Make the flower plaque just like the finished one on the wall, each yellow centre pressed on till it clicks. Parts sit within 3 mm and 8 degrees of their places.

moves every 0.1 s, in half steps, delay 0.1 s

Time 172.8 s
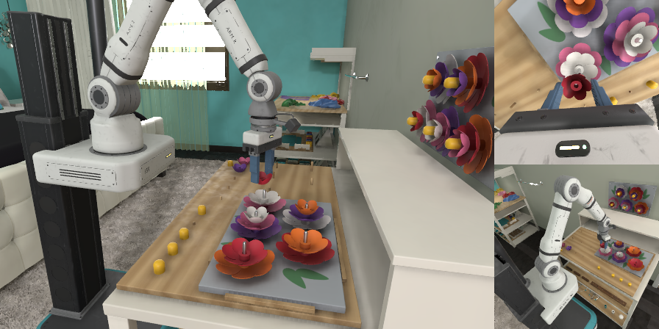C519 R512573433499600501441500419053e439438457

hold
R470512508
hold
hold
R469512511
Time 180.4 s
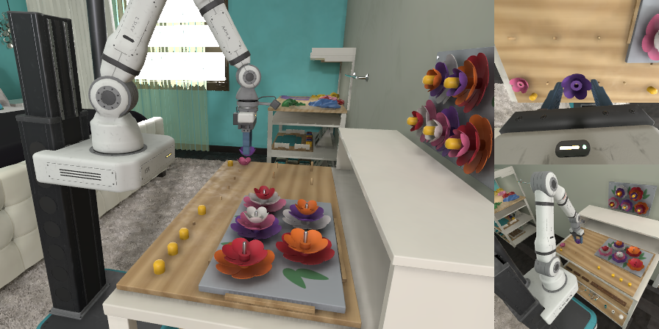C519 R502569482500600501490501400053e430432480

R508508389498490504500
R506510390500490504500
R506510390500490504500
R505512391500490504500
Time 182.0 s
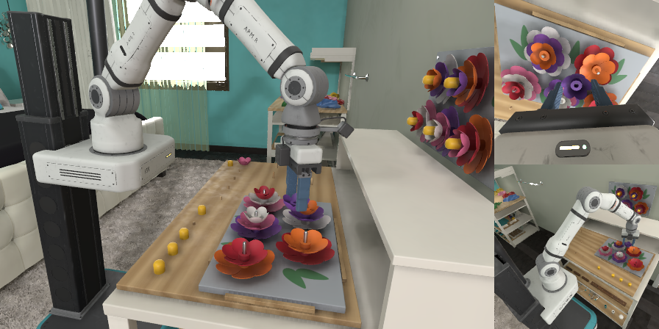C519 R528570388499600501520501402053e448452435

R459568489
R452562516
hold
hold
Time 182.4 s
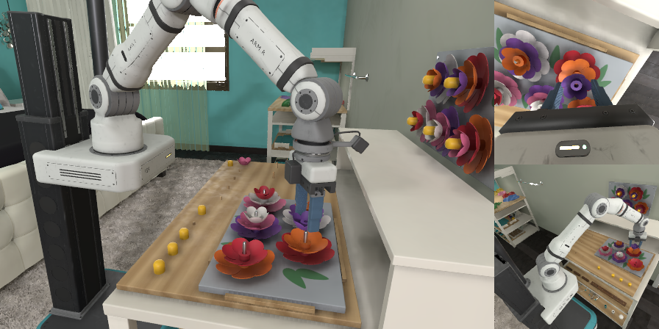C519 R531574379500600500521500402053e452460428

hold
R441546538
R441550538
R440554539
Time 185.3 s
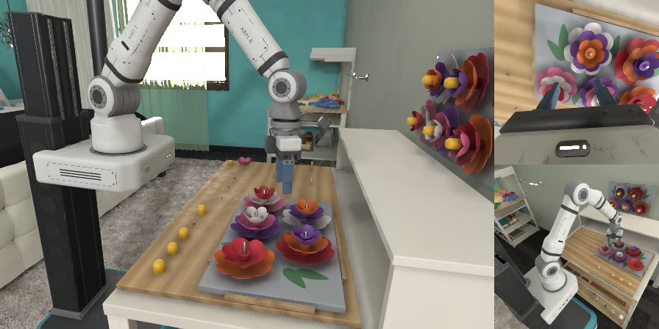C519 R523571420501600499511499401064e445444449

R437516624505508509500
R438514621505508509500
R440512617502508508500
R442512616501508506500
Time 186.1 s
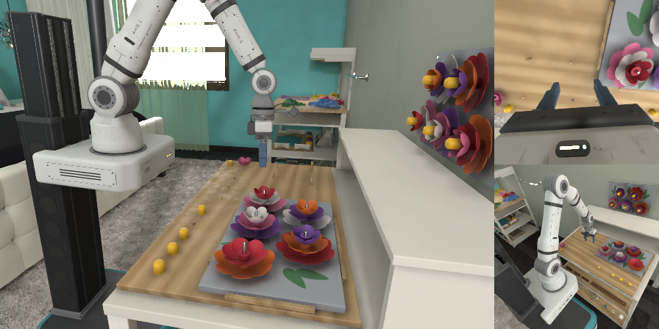C519 R512572467500600499498499400064e438436471

R454506614500508504500
R456504613500508504500
R461504612499508503500
R465504612499512503500
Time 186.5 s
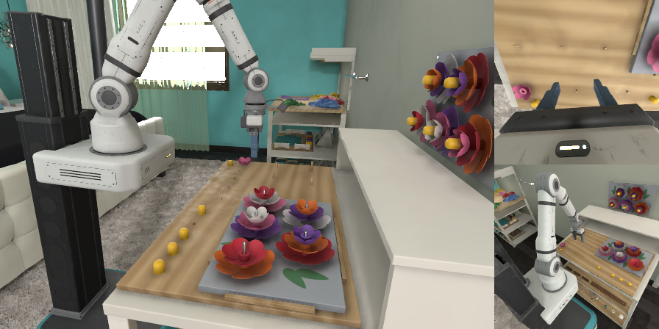C519 R506572491500600500492500400064e436435482

R469504615501514502500
R472508615500514500500
R477516612500510500500
R478532607
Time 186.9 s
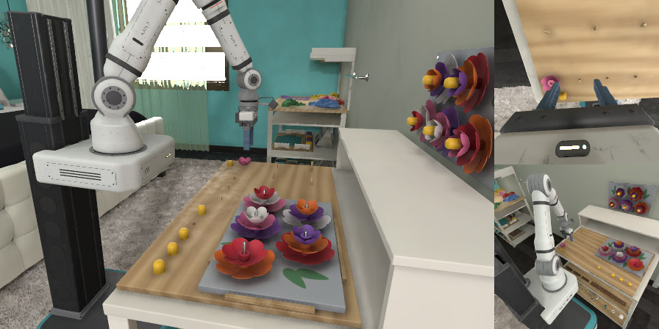C519 R501573514500600500483500401064e434435492

R479546597
R486552568
R493550536
R498532513
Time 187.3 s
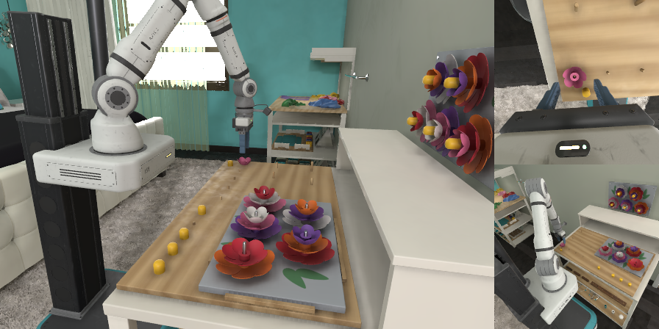C519 R498582531500600500482500402064e439441504

hold
hold
hold
R498516504
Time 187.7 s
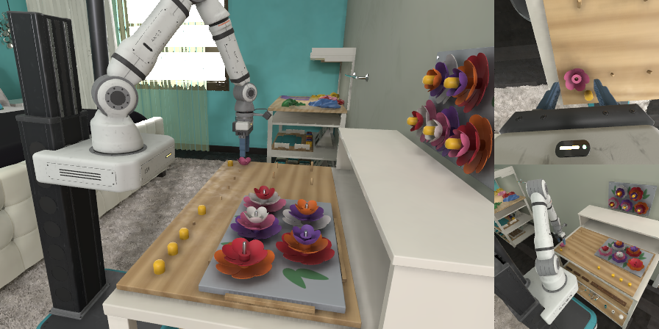C519 R498584531500600501482501402064e441443506

R496532505
R496540505
R498536504
R497522502
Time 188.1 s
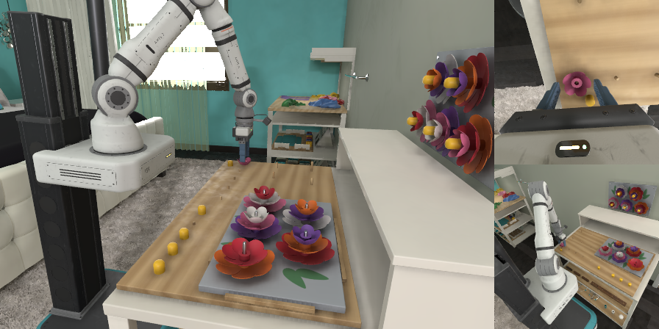C519 R498591531499600501482500402064e444446508

hold
hold
R498500504499502498482
hold
R497502502497500499500
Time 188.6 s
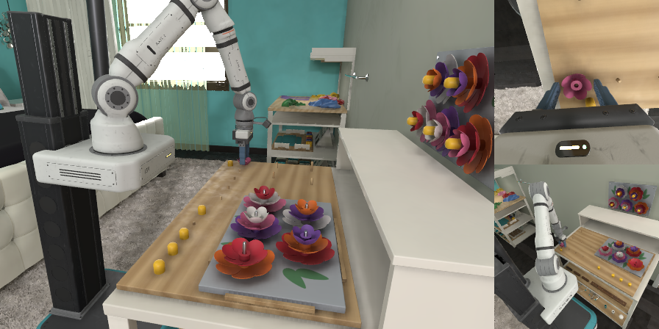C519 R498592531500600501482501402064e446448509

hold
hold
R498502504
R498502504497500499492
hold
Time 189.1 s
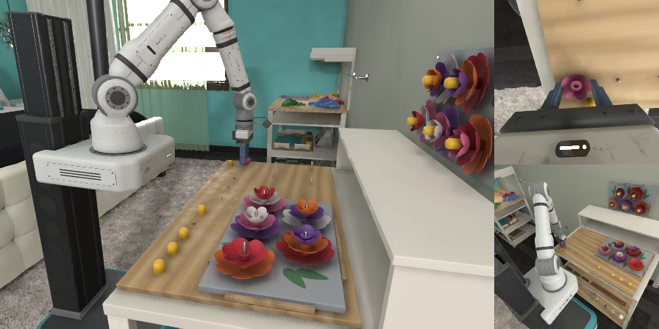C519 R498592531500600501482501402053e446448509

hold
hold
R498480504
R496456505
R495426503
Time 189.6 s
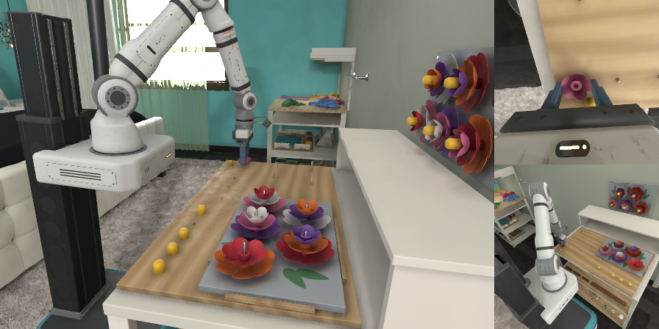C519 R498591531500600500482500402053e445447509

R495408499
R497416474
R498440444500496500500
R499468418500492500500
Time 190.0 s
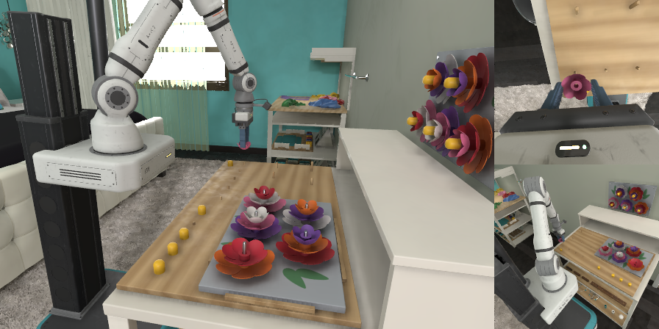C519 R498574529500600500482500402053e434438501

R499484402497488499500
R494494397496486500500
R493498396496486500500
R491502392497488502500
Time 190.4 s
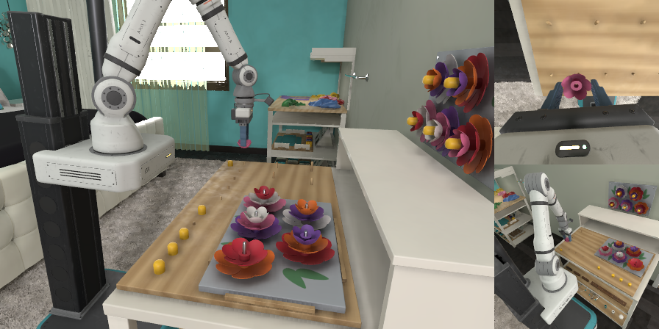C519 R498569509500600501490501400053e430433490

R490502390498488501500
R488504390498488501500
R488504390497488502500
R486506391498490504500
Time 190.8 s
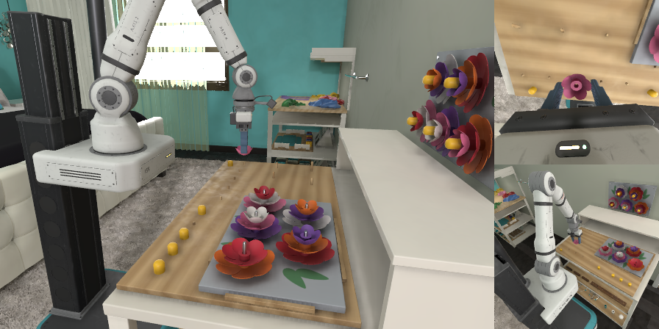C519 R499569485500600501500501400053e428431480

R484506392499488503500
R483506390499488503500
R484506392499488503500
R482506393500488504500
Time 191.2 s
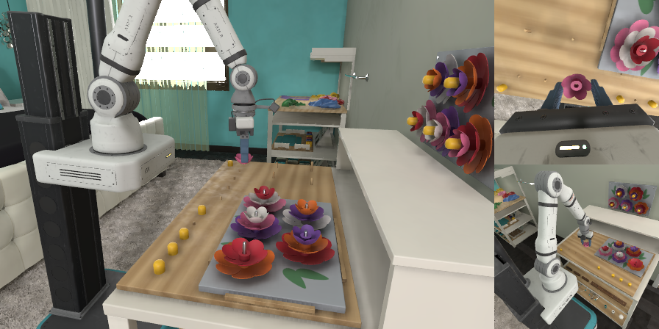C519 R499569462500600501508501400053e428431470

R482506393500488504500
R484506392499488503500
R485508393501488502500
R485508393502488503500
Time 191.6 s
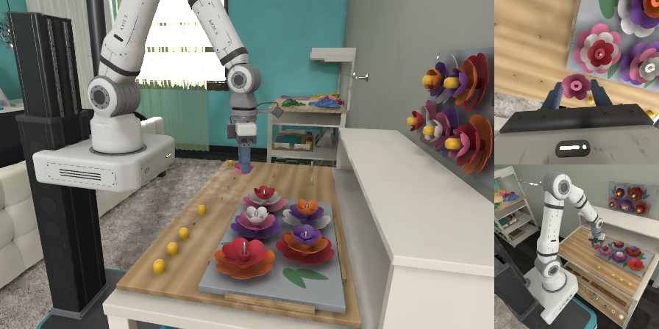C519 R500569439500600501517501401053e430433461

R485508393502488503500
R483508394501488502500
R484508396501488502500
R486508395501486502500
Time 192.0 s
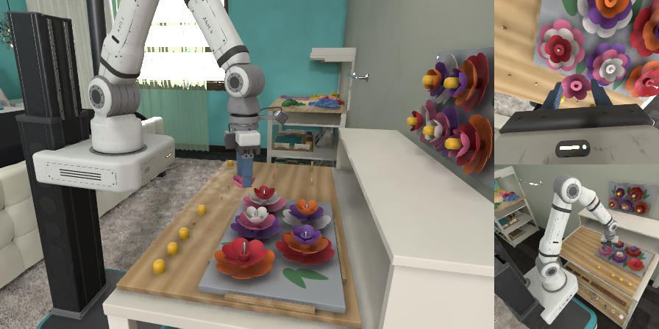C519 R500569416500600501526501403053e432436450

R486510395502482503500
R485512398502480503500
R485514401503482501500
R487518404503488501500
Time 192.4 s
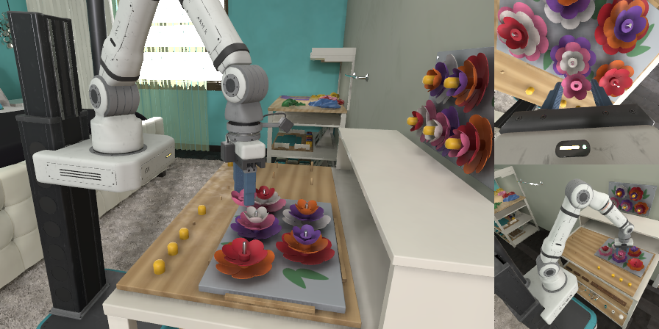C519 R500569392499600501537501407053e434442438

R485524409
R484534436
R483538466504500502500
R482528492
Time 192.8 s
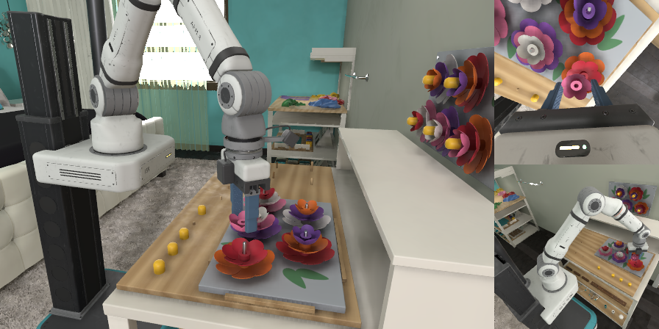C519 R501572372500600501542501409053e436449426

hold
R480514514
hold
hold
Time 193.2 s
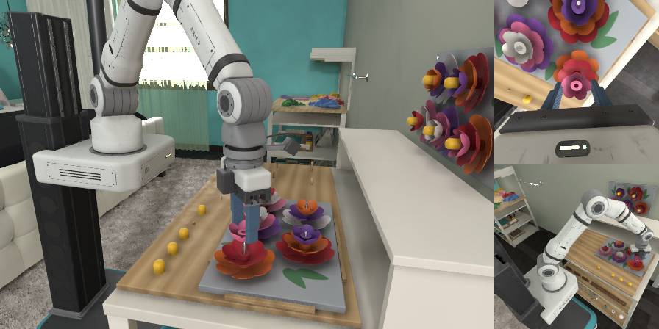C519 R501574369500600500542500409053e437451424

R478520517
R478524517
R479528516
R479530516
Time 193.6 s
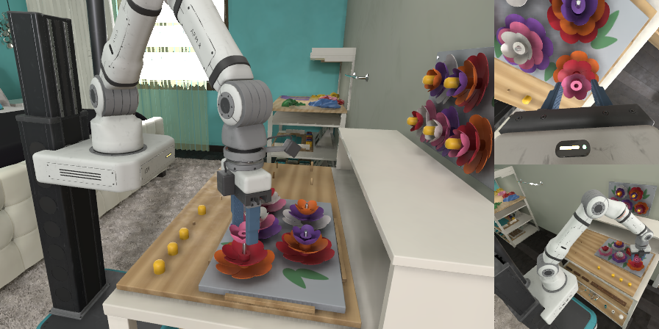C519 R501575369500600500542500409053e437452424

R479534516
R479540516
R478538517
R478534517
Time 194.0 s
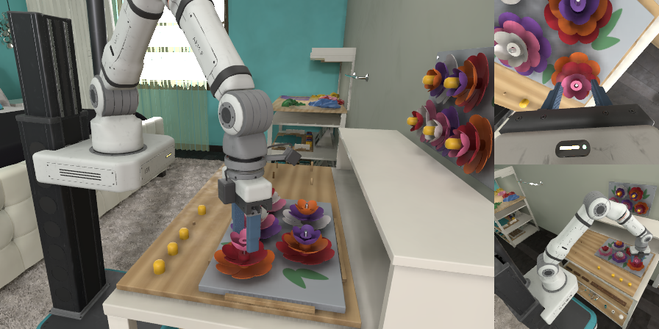C519 R502579369500600500542500409053e439454422

hold
R478518517
hold
hold
R478514517
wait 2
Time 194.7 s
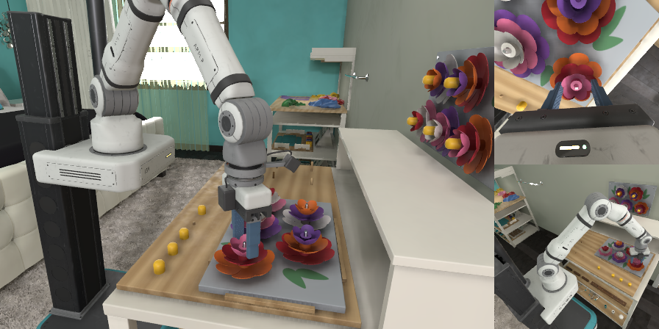C519 R502582369500600500542500409053e440455421

hold
R478514517506500503510
R478514517506500503508
hold
hold
